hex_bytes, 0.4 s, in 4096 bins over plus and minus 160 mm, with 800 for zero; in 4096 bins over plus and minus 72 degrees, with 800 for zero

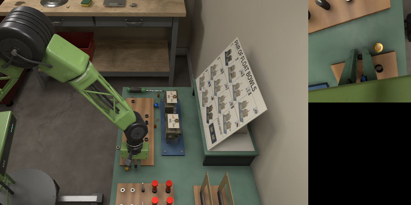R -71 983 490, 0 97 -25, -100 0 1, 14. Base. Camera 1866, 1 75 67, 100 -1 0

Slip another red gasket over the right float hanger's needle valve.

7E37395A680F8607B0DFF800800800
